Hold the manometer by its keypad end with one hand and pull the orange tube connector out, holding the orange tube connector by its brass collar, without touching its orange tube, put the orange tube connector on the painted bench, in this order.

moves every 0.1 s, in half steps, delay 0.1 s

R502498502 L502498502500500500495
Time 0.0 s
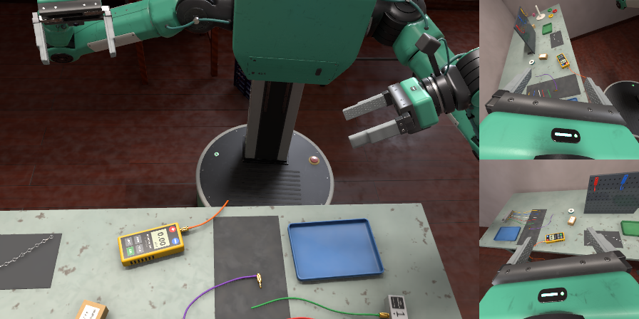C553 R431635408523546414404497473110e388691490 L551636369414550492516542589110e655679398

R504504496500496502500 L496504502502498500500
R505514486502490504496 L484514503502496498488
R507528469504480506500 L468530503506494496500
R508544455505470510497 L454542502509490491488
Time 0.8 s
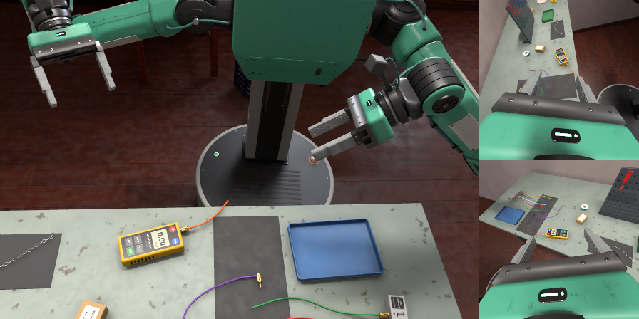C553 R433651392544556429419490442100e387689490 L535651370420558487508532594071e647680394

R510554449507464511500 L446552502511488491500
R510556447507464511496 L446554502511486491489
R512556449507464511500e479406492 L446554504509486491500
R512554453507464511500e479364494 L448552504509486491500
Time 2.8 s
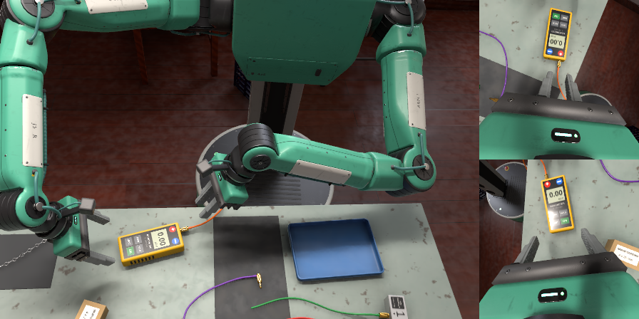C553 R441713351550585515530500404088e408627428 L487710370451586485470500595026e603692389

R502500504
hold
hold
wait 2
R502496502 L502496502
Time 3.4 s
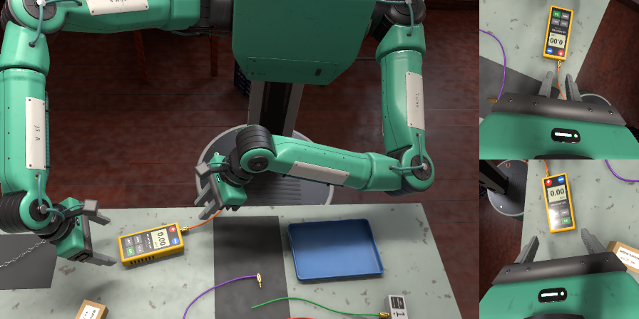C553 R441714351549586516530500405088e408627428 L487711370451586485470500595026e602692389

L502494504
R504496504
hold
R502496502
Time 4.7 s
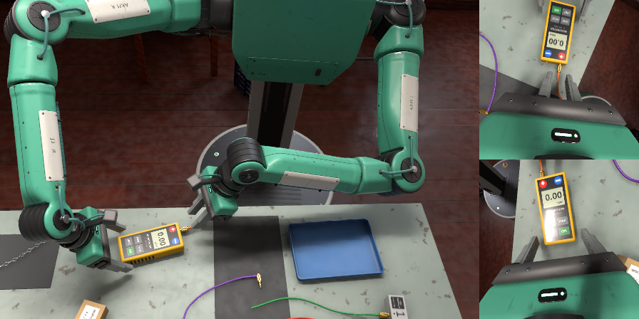C553 R448724352549586516530500405088e410630424 L483719368451586485470500595026e599696391

R508510505 L496508500
hold
hold
R502496502498500500460
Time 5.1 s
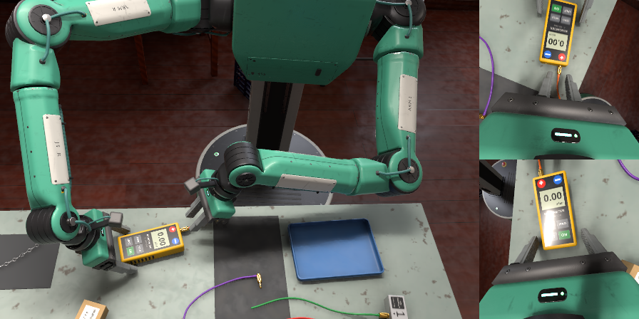C553 R450726352549586516530500405088e410631423 L482721368451586485470500595026e598697391

R502496502500500500460
R502498502500500500460
R502498502500500500460
R500498502500500500490
R500498502500500500490
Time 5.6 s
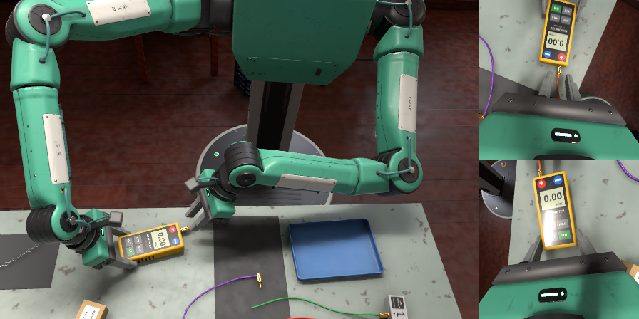C553 R449726352549586515530500405065e410631424 L482721368451586485470500595026e598697391

R502498502500500500490
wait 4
L496506498
L490516497
L486524497
L484524497
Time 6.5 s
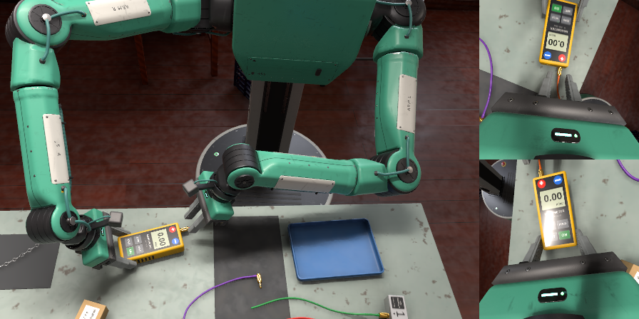C553 R450726352549586515530500405065e410631424 L480723368451586485470500595026e597698392

L488520497
L494512499
L498504500
hold
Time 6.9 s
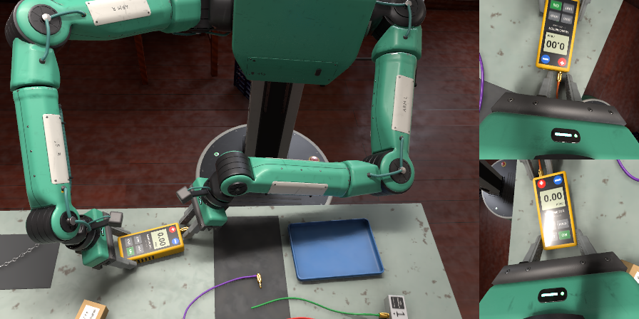C553 R450726352549586515530500405065e410631424 L478728367451586485470500595026e595699393

hold
L502498502500500500474
hold
hold
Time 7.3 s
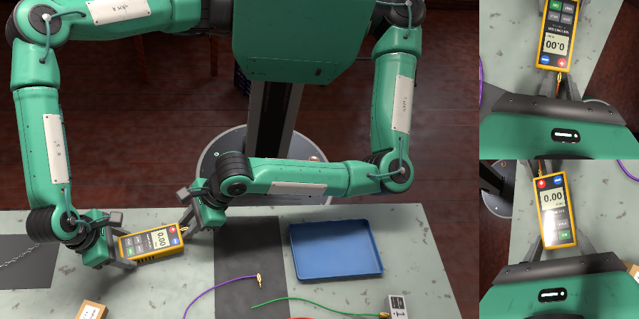C553 R450726352549586515530500405065e410631424 L477728367451586485470500595025e595699393

hold
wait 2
L506496503
L512496505
R500498502 L519498506
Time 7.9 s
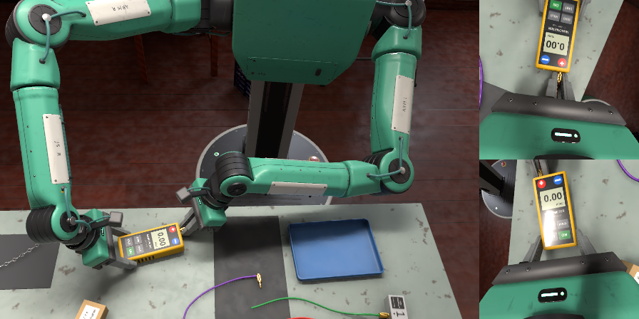C553 R450726352549586515530500405065e410631424 L478728367451586485470500595009e595699393

L523498508
L529498510
L529498510
L525498508
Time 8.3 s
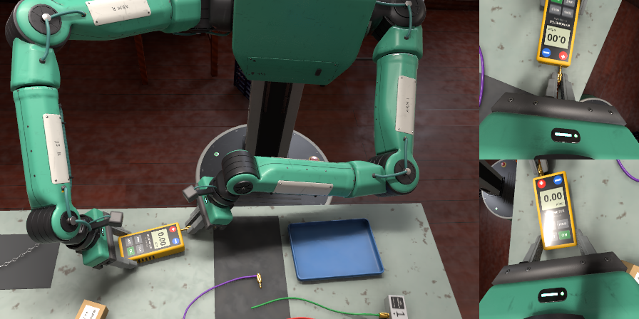C553 R450726352549586515530500405065e410631424 L482728368451586484470500595009e600700393

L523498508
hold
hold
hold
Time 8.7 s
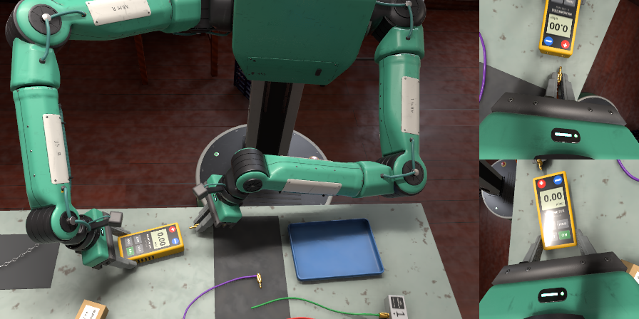C553 R450726352549586515530500405065e410631424 L486728369451586485470500595009e603701393

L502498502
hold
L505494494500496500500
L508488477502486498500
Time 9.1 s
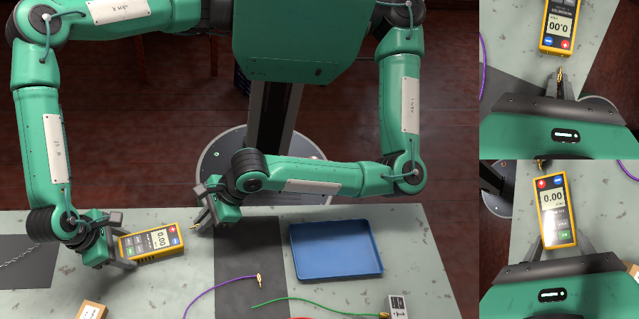C553 R450726352549586515530500405065e410631424 L486728369451586485470500595009e603701393

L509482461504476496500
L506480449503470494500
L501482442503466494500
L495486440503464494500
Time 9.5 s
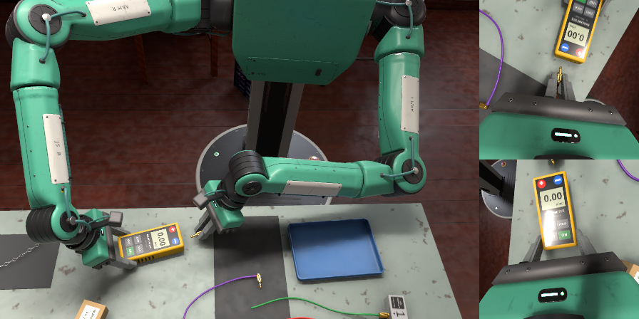C553 R450726352549586515530500405065e410631424 L487725361456588480456499590010e600697391

L489496443503464494500
L483506445503464494500
L480516453502466496500
L479522468502470496500
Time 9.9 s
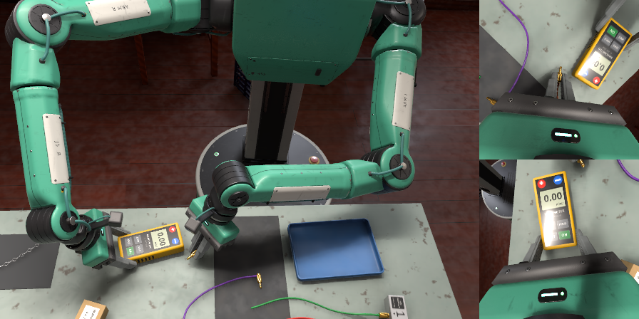C553 R450726352549586515530500405065e410631424 L484725347468590472431499573009e588692391

L485522483502478496500
L491518493500486498500
L496510498500492500500
L500504500
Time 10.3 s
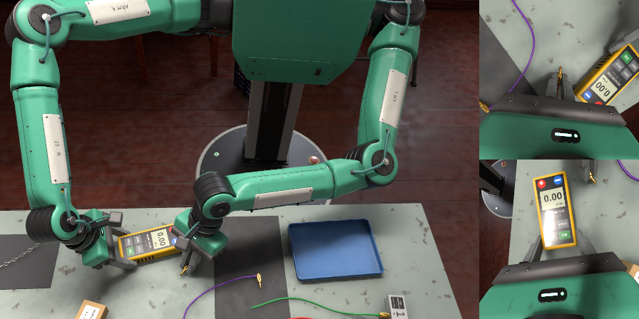C553 R450726352549586515530500405065e410631424 L481729343475591468422500563009e582692392

hold
hold
hold
hold
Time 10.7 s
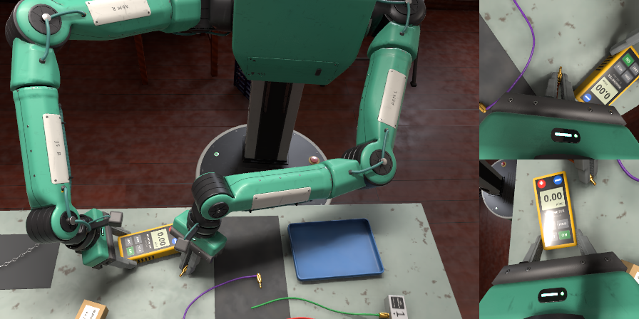C553 R450726352549586515530500405065e410631424 L480730343475591468421500561009e582692392

hold
hold
hold
R502498502500500500523 L502500502500500500527
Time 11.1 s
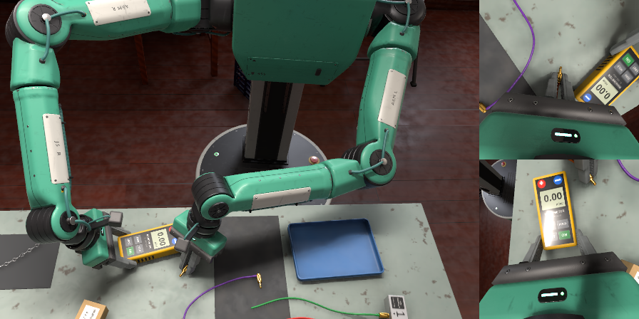C553 R450726352549586515530500405065e410631424 L480730343475591468421500561009e582692392

hold
hold
hold
R502496502 L504500500
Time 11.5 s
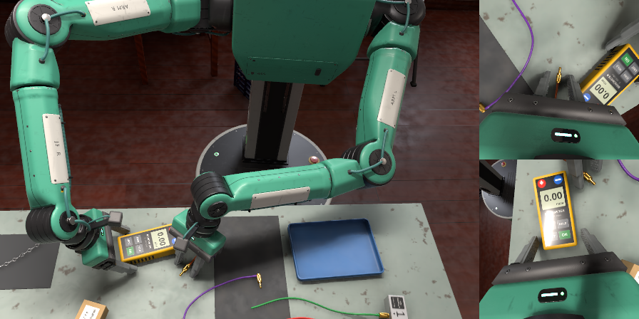C553 R449726352549586515530500405088e410631424 L480729344475591468421500561035e581692392

R500486500 L504490502
R496474500 L506476503e498498500
R490452497 L509450509
R484434497 L511430515
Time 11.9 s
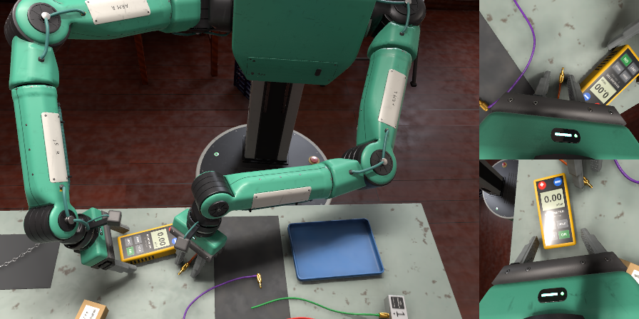C553 R449723352549586515530500405088e409629425 L481727344475592468421500561036e582691392

R475418494 L514414519
R471414492 L516410523
R473426492 L516422521
R481446494 L513444515
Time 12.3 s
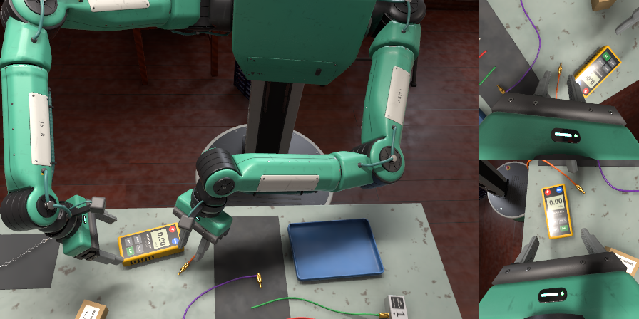C553 R444708350549586515530500405088e409624428 L483711347475591468421500561036e584685389

R490472497 L509470507
R498488500 L504488504
hold
R502498502
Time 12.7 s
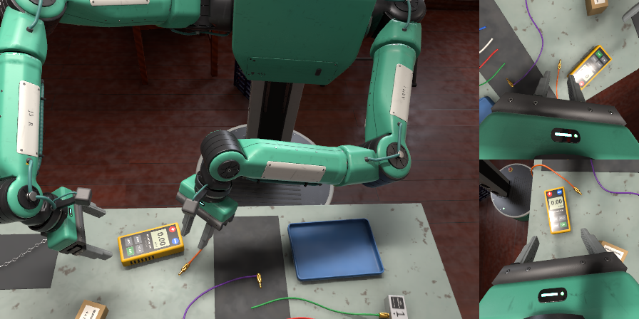C553 R441701349549586515530500405088e409622429 L485704349475591468421500561036e585681388

hold
hold
hold
hold
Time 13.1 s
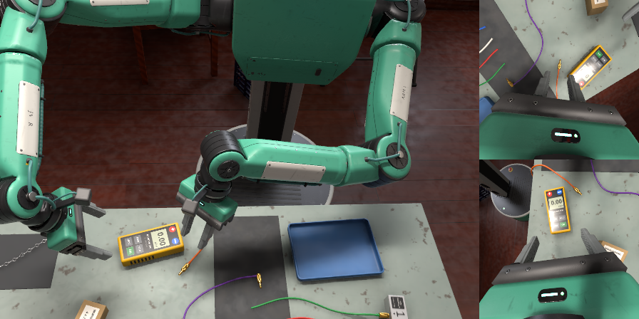C553 R441701349549586515530500405088e409622429 L485704349475592468421500561036e585681388

hold
hold
hold
hold
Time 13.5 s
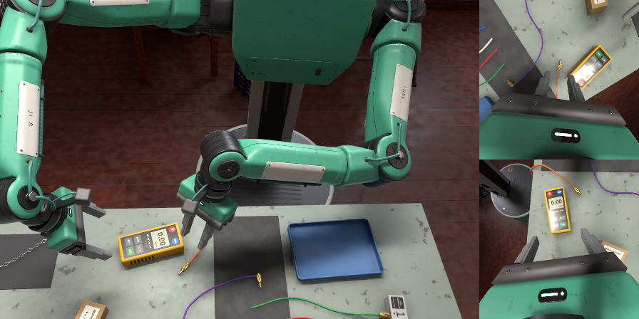C553 R441701349549586515530500405088e409622429 L485704349475592468421500561036e585681388

hold
hold
hold
hold
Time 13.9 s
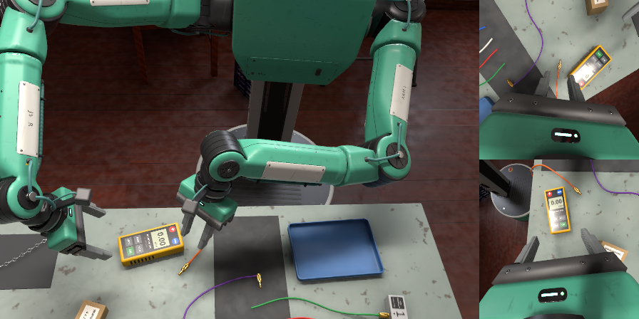C553 R441701349549586515530500405088e409622429 L485704349475592468421500561036e585681388

hold
hold
